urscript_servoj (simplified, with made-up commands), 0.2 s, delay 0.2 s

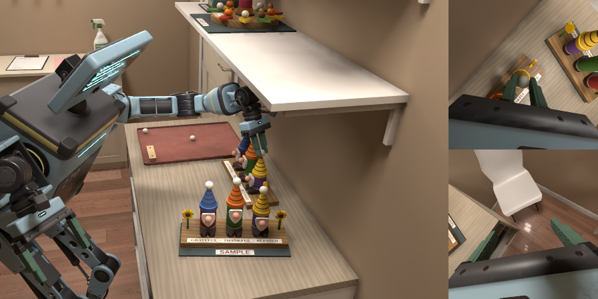R joints 148 101 -80 134 -93 97 -136, 367 -471 267, 55 -14 -82, -25 -97 0, 110. L joints 109 41 -55 77 -105 91 0, 670 292 187, 36 -21 -91, -51 -86 0, 25. Torso joints 372. Base. Camera 840 -1062 920, -20 86 -48, 97 25 5
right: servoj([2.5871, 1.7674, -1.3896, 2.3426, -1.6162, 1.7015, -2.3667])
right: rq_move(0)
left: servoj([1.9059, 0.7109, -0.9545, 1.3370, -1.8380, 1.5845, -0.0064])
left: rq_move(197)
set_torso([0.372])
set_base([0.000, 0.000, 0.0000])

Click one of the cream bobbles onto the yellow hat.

left: servoj([1.8978, 0.7135, -0.9556, 1.3415, -1.8400, 1.5767, -0.0053])
left: rq_move(217)
set_base([0.000, 0.000, 0.0001])
